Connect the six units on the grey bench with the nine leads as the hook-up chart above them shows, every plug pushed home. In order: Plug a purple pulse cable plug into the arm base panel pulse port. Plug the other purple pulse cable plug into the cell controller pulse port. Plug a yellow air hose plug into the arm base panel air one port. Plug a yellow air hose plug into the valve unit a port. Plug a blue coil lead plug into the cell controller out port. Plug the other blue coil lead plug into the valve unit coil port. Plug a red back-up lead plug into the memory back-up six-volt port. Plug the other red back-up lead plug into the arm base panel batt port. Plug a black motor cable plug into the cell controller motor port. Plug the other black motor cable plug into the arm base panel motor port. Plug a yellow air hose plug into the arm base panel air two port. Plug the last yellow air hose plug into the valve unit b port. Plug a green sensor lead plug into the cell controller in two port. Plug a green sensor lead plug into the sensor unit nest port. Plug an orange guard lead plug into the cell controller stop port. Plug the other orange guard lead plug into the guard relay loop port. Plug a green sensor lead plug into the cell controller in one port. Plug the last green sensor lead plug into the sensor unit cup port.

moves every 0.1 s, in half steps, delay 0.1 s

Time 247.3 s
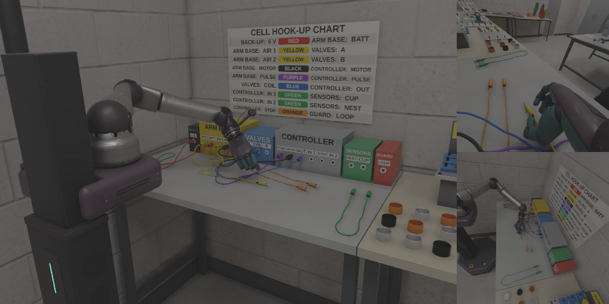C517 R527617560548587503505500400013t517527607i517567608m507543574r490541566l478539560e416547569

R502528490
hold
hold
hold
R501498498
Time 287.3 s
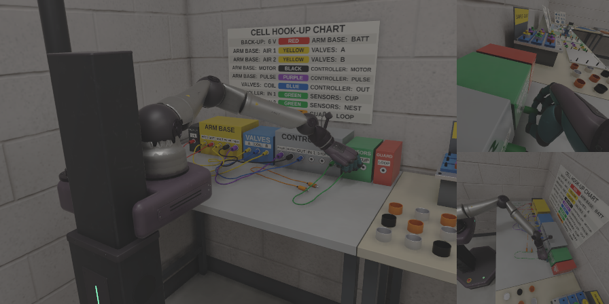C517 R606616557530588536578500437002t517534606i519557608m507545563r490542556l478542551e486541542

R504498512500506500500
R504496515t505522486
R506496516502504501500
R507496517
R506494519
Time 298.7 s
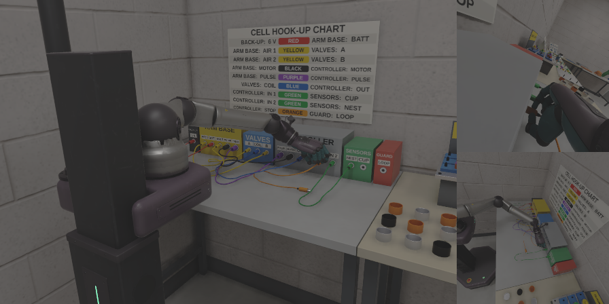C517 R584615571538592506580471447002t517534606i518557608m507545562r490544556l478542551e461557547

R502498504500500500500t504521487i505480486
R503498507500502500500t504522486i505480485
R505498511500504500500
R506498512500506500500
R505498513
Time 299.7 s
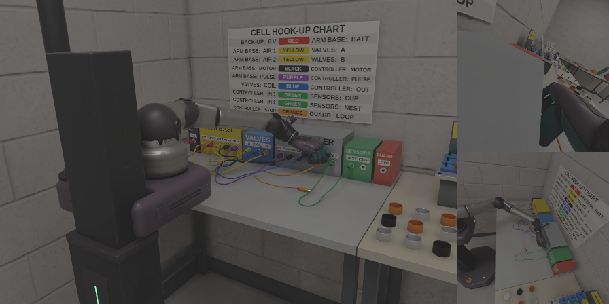C517 R585616573538592504577471444002t516535606i518557609m507545562r490544556l478542551e465559547

R504502515
R508502513
R508500513
R506496512
R504496508508492496500
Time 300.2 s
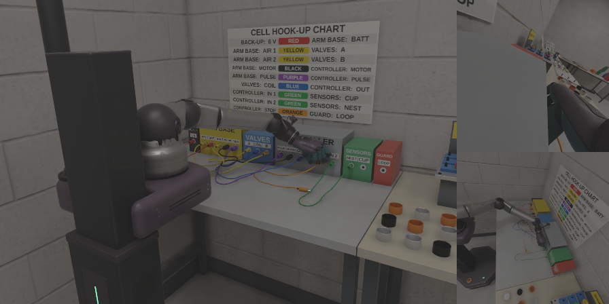C517 R585616573538592503577471443001t515535606i518558609m507545562r490544556l478542551e465559547

R503498499521484488500
R501498496524482483500
R501498496519486487500
hold
hold
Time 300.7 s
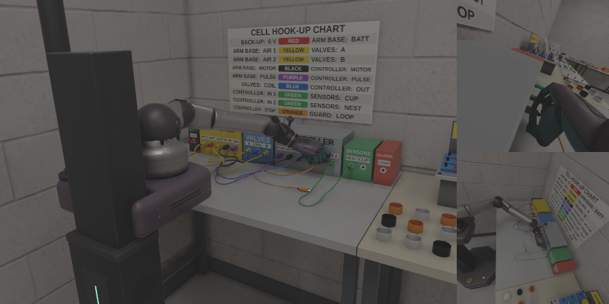C517 R585616574544589516579471447002t516535606i518557609m507545562r490544556l478542551e459559547

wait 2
R500496500t503517491i504483489
R499496497t501506497i501494497
R499494497t500499500i500501500
R498492496t500497500i500503500
R497478493t500495500i499505500
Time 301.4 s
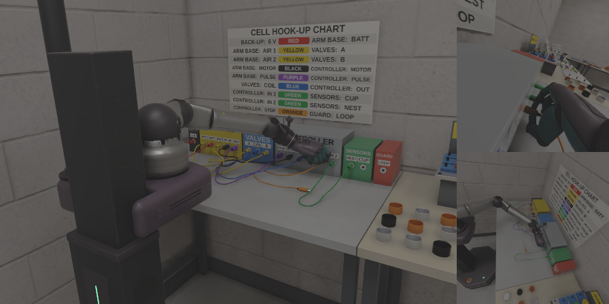C517 R585615573544588517579471447004t516533606i518559609m507545562r490544556l478542551e458558547

R493460485502504501500t500498500i499503500m500499503r500499502l500499501
R478444468505518503500t500493500i499508499m500499505l500500502
R463438448510536507500t500496500m500499506r500497504l501498504
R447446426516552509500t501496500m500500506r501497504l501498506
R435460411520564509500m500500506r500499506l500498504e460474499
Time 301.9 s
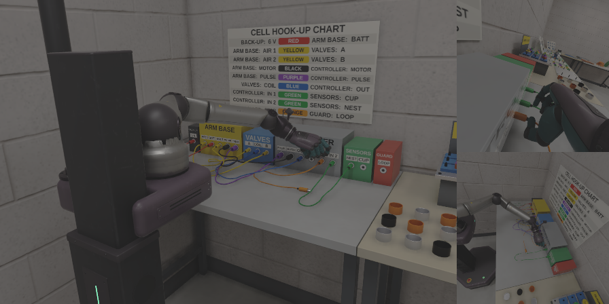C517 R580606567544589515572475435015t516526606i517567608m507544568r490541560l478540555e454551547

R428478401523570509500t501500500m500500505r500500504e458486498
R423496398523574506500r500500504l500500502
R426518403524574504500m500500502r500500502
R434542413523576502500r500500502
R449568430522570500500l501500501
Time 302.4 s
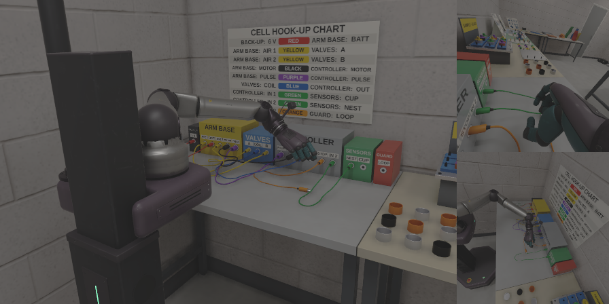C517 R566606548546588508533491406015t517526606i517568608m507544574r490540565l478540558e447550547

R462588447520562499500
R476588464513546499500
R487574481508528498500l500499501
R492546490
R497524493
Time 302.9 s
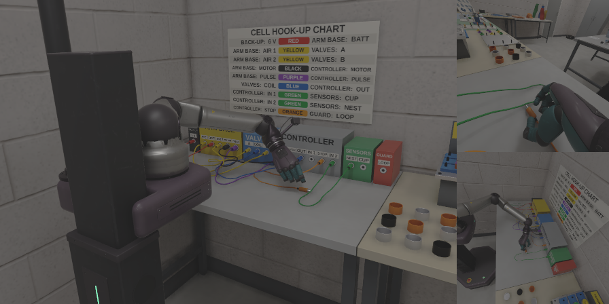C517 R561621541549587501504499400015t517526606i517568608m507544574r490540566l479539560e449557547

R499508497502502501500
hold
R501500498
hold
hold
R499500497500512500500e514512500
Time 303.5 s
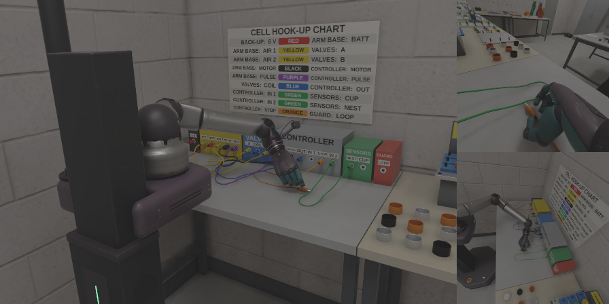C517 R561622541549587501503500400015t517526606i517568608m507544574r490540566l478539560e450557547

R501502496500526500500
R502506497500544500500
R503508495500556500500
R503510495500564500500
R503510495500566500500
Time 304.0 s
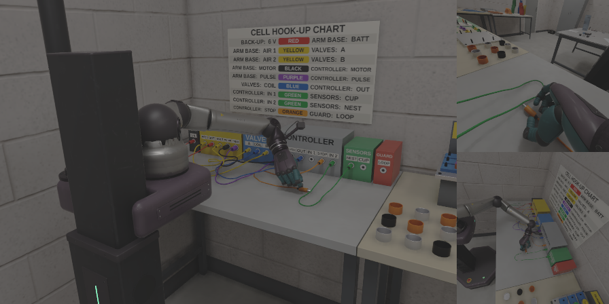C517 R561623540547587488475500403015t517526606i517568608m507544574r490540566l478539560e460560547

R503512495500560500500
R503514495499550502500t500505500i500495500
R501522496502534501500
R501526496i500495500
R499522497i501495500
